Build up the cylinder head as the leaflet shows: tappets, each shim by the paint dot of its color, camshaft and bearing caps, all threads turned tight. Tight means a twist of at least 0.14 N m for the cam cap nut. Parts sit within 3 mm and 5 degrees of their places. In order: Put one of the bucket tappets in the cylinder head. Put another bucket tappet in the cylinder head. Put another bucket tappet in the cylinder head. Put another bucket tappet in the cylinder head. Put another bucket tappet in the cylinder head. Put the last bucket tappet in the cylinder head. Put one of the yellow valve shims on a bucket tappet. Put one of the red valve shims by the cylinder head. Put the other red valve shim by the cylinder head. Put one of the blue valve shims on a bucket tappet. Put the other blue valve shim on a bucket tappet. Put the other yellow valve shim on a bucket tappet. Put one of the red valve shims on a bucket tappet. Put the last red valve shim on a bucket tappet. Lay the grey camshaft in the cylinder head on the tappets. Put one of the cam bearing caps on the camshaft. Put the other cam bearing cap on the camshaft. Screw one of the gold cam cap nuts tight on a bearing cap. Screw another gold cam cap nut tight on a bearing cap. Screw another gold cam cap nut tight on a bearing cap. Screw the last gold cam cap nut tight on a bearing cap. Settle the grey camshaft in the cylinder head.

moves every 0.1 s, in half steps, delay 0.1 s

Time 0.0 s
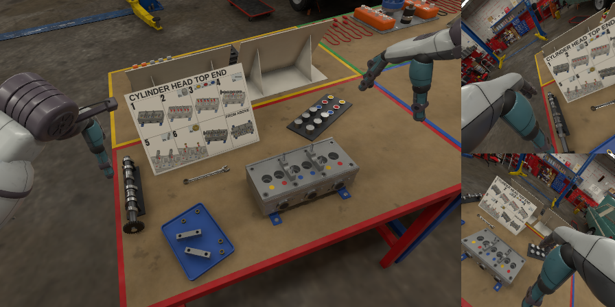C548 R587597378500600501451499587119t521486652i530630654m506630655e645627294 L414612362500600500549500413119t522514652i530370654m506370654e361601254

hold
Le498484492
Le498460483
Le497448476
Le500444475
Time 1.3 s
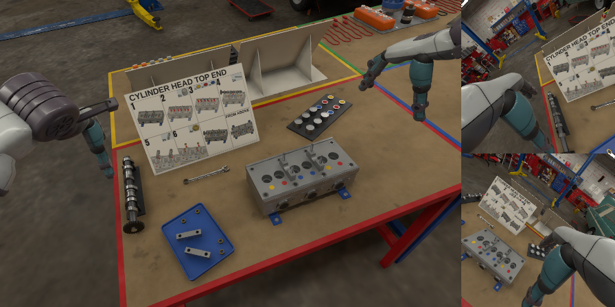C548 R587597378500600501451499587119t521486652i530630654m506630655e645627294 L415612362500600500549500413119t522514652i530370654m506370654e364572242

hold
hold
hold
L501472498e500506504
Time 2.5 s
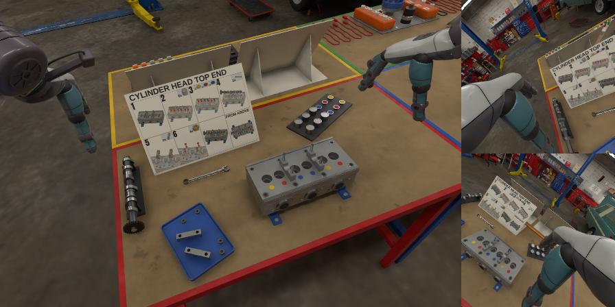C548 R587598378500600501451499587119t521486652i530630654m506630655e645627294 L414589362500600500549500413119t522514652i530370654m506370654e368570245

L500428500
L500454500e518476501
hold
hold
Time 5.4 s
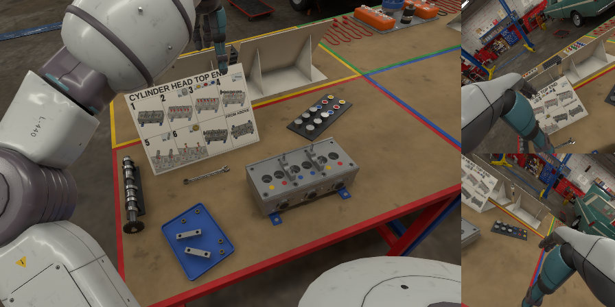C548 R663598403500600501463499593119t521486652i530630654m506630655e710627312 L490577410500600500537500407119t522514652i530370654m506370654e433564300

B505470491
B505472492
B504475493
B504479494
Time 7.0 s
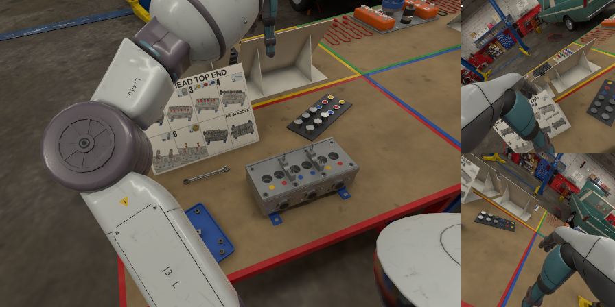C548 R688598409500600501467499594119t521486652i530630654m506630655e730627316 L515578423500600500533500406119t522514652i530370654m506370654e454564315

hold
hold
hold
R501504503
R500508504499500502500
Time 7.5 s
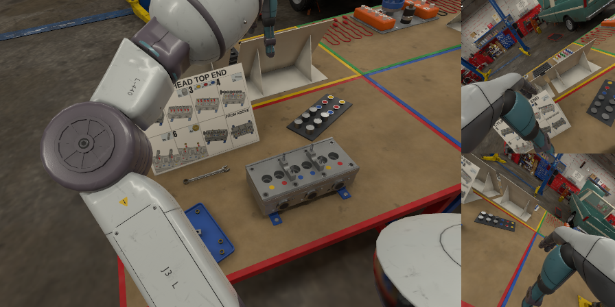C548 R687598409500600501467499594119t521486652i530630654m506630655e730627316 L515578423500600500533500406119t522514652i530370654m506370654e454564315

R498510508
R499512511499502502500
R498516512498502504500
R497518514499500506500e497520505
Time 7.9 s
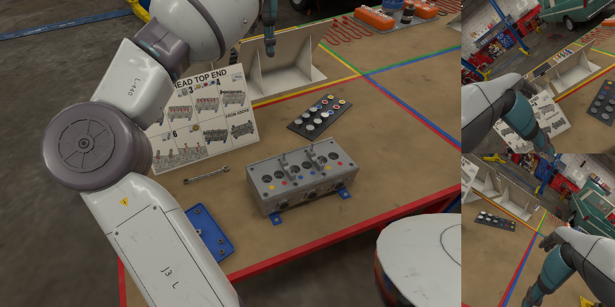C548 R687600411498600500468500595119t521486652i530630654m506630655e730628316 L515578423500600500533500406119t522514652i530370654m506370654e454564315

R496520516500500504500e496522507
R495524518500502504500e496520507
R492530519497502505500e496520507
R490530522496500507500e495520509
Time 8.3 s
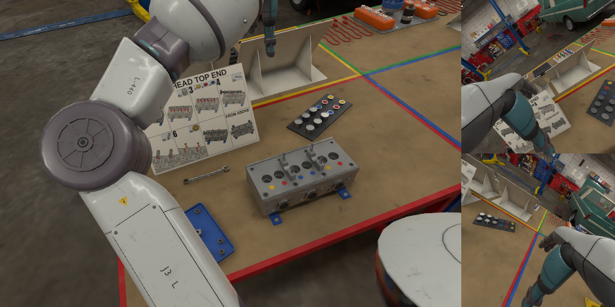C548 R686604414495600499468499595119t521486652i530630654m506630655e730631318 L515578423500600500533500406119t522514652i530370654m506370654e453564315

R488530526499500506500e494518511
R485534528499500506500e492522514
R480536528496500507500e490522519
R477536531496500507500e489522521
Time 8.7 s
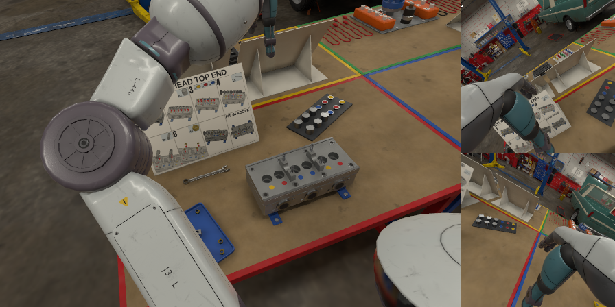C548 R683612420490599497468500595119t521486652i530630654m506630655e728636321 L515578423500600500533500406119t522514652i530370654m506370654e454565315

R474538531498500508500e489526517
R470540534498500508500e487526520
R467540537498500508500e484526525
R461540538499498506500e483524527
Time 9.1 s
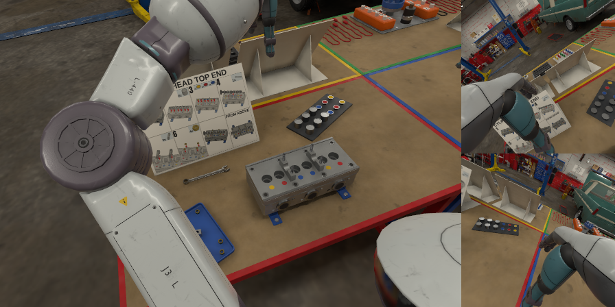C548 R677619426485599494468501595119t521486652i530630654m506630655e726639324 L515577423500600500533500406119t522514652i530370654m506370654e454564315

R457540538499498506500e482520529
R451540537496498507500e479522530
R445538539498498508500e478520532
R442536539499498506500e478514532
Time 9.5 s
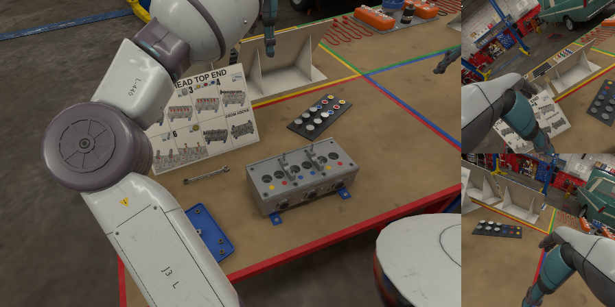C548 R666629435479597491466502594119t521486652i530630654m506630655e720645333 L515577423500600500533500406119t522514652i530370654m506370654e454564315

R438536539498496504500e476514532
R433534539500496504500e474508536
R428532536500496504500e475506534
R427530534501496503500e474502536
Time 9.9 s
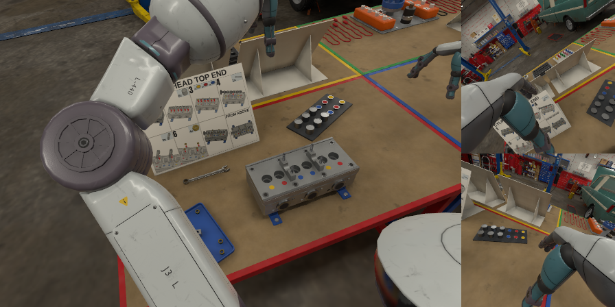C548 R654636442477597489464502593119t521486652i530630654m506630655e716646339 L515577423500600500533500406119t522514652i530370654m506370654e454564315

R426526533499496502500e475496534
R424522532499494502500e474490536
R422520531502494501500e471492537
R423518529502496501500e473490533
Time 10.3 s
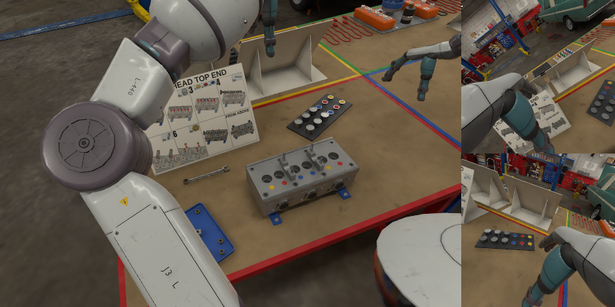C548 R635642450476596486460503591119t521486652i530630654m506630655e707646350 L515578423500600500533500406119t522514652i530370654m506370654e454564315

R422516526503496499500e473484533
R424514523503494499500e474480531
R425512521504494497500e471480532
R430510519504496497500e472478530
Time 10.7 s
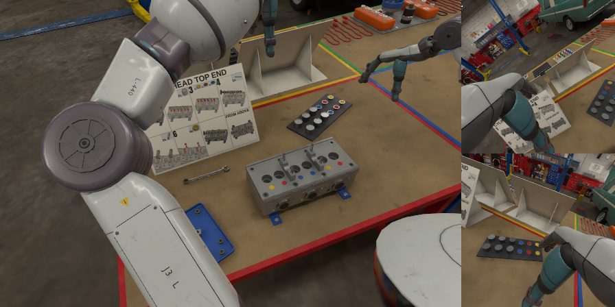C548 R618646456478597486456503590119t521486652i530630654m506630655e701642357 L515577423500600500533500406119t522514652i530370654m506370654e454564315

R430508519504496497500e473472529
R436506518505496496500e474470527
R440504515506496494500e471472528
R443504513506498494500e472470526
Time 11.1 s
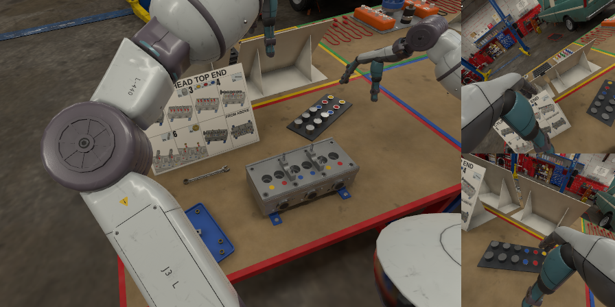C548 R605647460481597487453502588119t521486652i530630654m506630655e696637362 L515578423500600500533500406119t522514652i530370654m506370654e454564315

R448500513506498494500e473464524
R452500513506498494500e475466521
R455500512506498494500e476466519
R460500510506498494500e477470517
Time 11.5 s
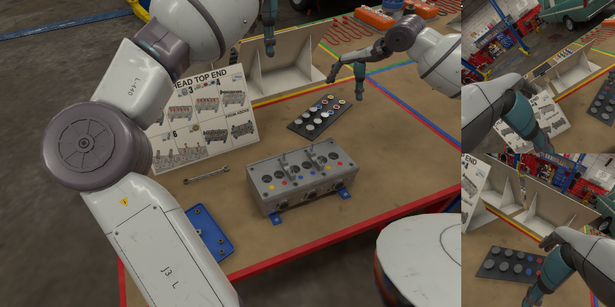C548 R594648463487599490452502588119t521486652i530630654m506630655e690630368 L515578423500600500533500406119t522514652i530370654m506370654e454564315

R467498511506498494500e482466513
R470496509506498494500e483468511
R475496509506498494500e484470509
R477496508505500496500e484468509
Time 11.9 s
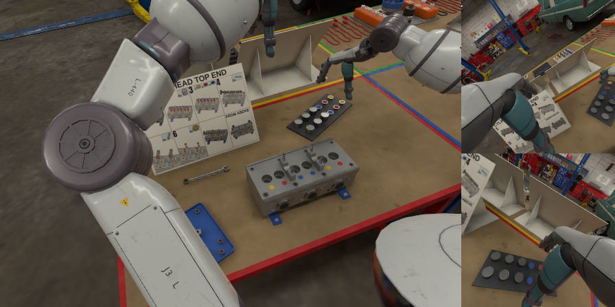C548 R585647465492600494450502587119t521486652i530630654m506630655e684621372 L515577423500600500533500406119t522514652i530370654m506370654e454564315

R480496507505500496500e487472507
R484496509506500494500e488474505
R489496508e487480507
R490494506505500496500e491480504
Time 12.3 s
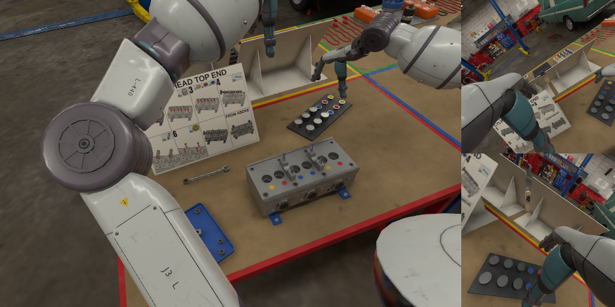C548 R582646468497600497450501587119t521486652i530630654m506630655e681615373 L515577423500600500533500406119t522514652i530370654m506370654e454564315

R491496504e491482504
R493496505502500496500e494486503
R495498504502500496500e492486502
R496500503e498492499
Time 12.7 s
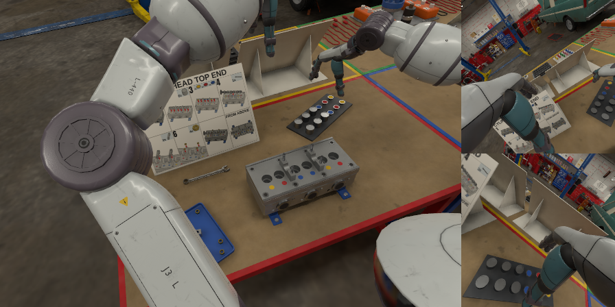C548 R580645469499600499450500587119t521486652i530630654m506630655e679613373 L515577423500600500533500406119t522514652i530370654m506370654e454564315

Re501496498
hold
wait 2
R499500502i499500500m500494500
Ri496500500m500465495
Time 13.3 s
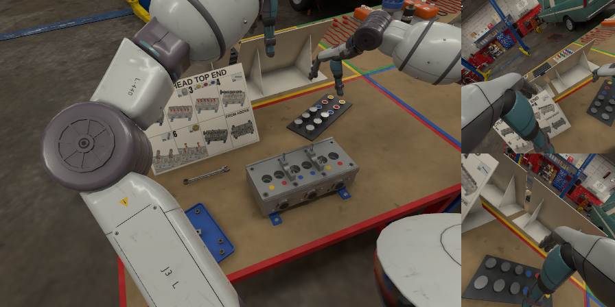C548 R580645469500600500450500587119t521486652i530630654m506630655e679611374 L515578423500600500533500406119t522514652i530370654m506370654e454564315

Ri493500499m501435470
Ri493500499m502437449
Rm503462447
Rm502487467
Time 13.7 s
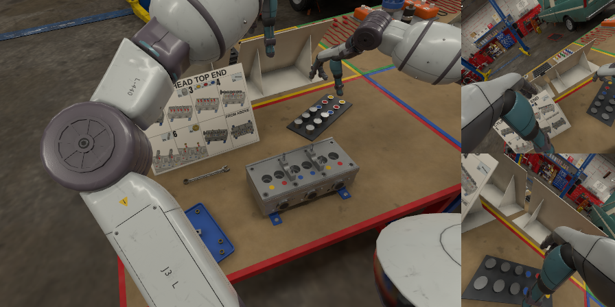C548 R580645469500600499450500587092t521486652i523629653m507567627e679611374 L515578423500600500533500406119t522514652i530370654m506370654e454564315

hold
Rm500499496
hold
hold
hold
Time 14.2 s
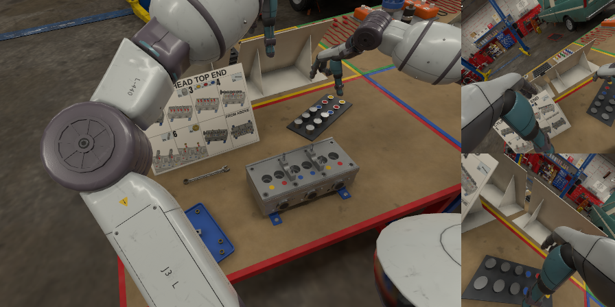C548 R580645469500600499450500587086t521486652i522629653m508555593e679611374 L515578423500600500533500406119t522514652i530370654m506370654e454564315

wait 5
R501496498t500502501i500491502
R503494495501504498500t500505501i500488502
R501494494503506499500t500508501i500486501
R501498494502506501500t500510501i500489500
R501510494500508500500t500512501i500490500
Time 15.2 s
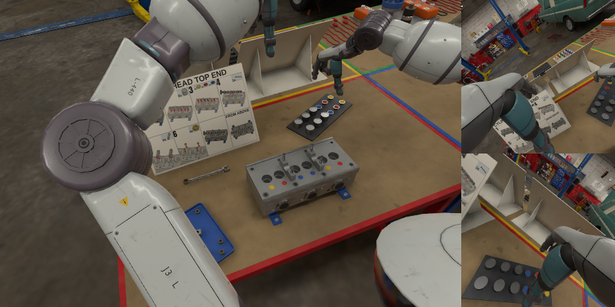C548 R580644468500600501453500588073t522491653i522615654m508555593e680611373 L515578423500600500533500406119t522514652i530370654m506370654e454564315

R502524492500510500500i500490500
R502530492500510500500i500489500
R502526492500510500500t500502498i500489500
R502524492500512500500t500505499i500489500e503498495
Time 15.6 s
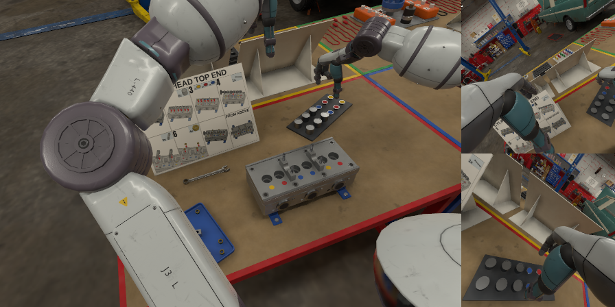C548 R580649467500600500458500591057t522503654i522604654m508555593e681612373 L515578423500600500533500406119t522514652i530370654m506370654e453564315

R502526492500512500500t500508499i500495500
R502526492500510500500t500510500i500495500
R502528492500510500500t500510500
R502528492500512500500t500511500
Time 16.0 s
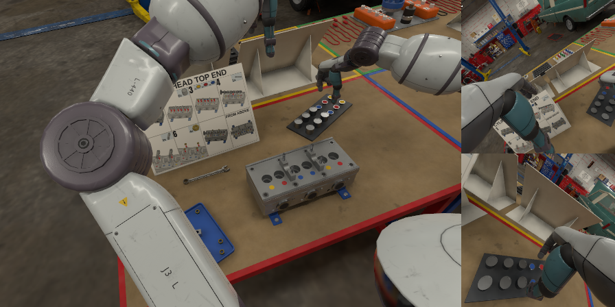C548 R581654465500600500466500594044t522510653i522595654m508554593e682613372 L515577423500600500533500406119t522514652i530370654m506370654e454564315

R503530490500514500500t499500500i499500500
R505530491501512498500t500507500i501491499m500500498
R502528492501510498500t500501500i500499500m501500500
R501526494500512500500t500505500m500500501
